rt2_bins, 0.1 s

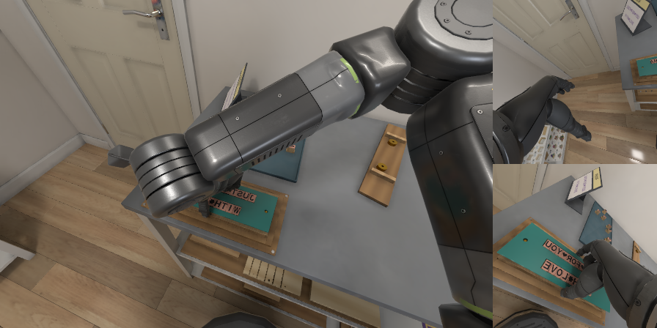R 434 -13 40, -1 0 -100, 86 -50 -1, 54, tips 16 1 125, 15 94 126, 7 45 62, -10 43 56, -22 42 51. L 385 334 276, 0 0 -100, -100 0 0, 96, tips 15 12 123, 21 -106 124, 4 -106 125, -13 -107 122, -28 -104 102. Base. Head -12 35. Camera 198 -16 405, 64 -17 -75, -20 -98 5

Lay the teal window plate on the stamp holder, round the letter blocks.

0 128 128 128 128 128 128 150 127 120 128 128 135 128 128 128 128 128 128 128 128 128 128 128 128 128 128 128 128 0 128 128 128 128 128 128 128 128 128 128 128 128 128 128 128 128 128 128 128 128
